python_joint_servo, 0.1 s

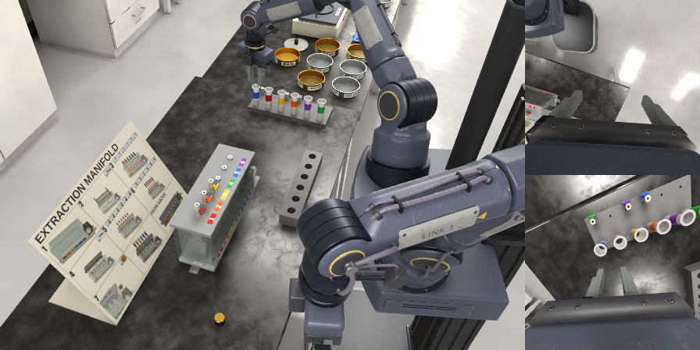R joints 56 46 29 67 -41 64 -79, 461 -564 156, 0 0 -100, -86 52 1, 29. L joints -9 -11 -32 95 -25 87 -23, 281 449 432, 0 0 -100, 0 100 0, 110. Torso joints 573. Base. Camera 334 807 1115, 5 -70 -71, -100 -8 0
right.servo_j([0.970, 0.799, 0.511, 1.174, -0.720, 1.121, -1.375])
right.gripper.move(0.029)
left.servo_j([-0.160, -0.200, -0.563, 1.653, -0.428, 1.519, -0.410])
left.gripper.move(0.110)
torso.move(0.573)
base.move(0.000, 0.000, 0.000)

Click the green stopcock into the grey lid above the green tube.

right.servo_j([1.017, 0.900, 0.522, 0.999, -0.734, 1.161, -1.627])
